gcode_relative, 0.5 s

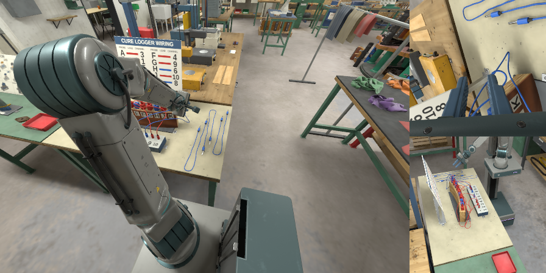R 175 -531 221, 2 -75 -67, 14 66 -74, 25. Base. Head -77 47. Camera -59 72 680, 15 -66 -73, -97 -22 0

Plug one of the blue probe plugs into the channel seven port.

G91 G1 X-24.8 Y-24.8 Z-27.9 A4.2 B-13.8 C-15.6 S28.1
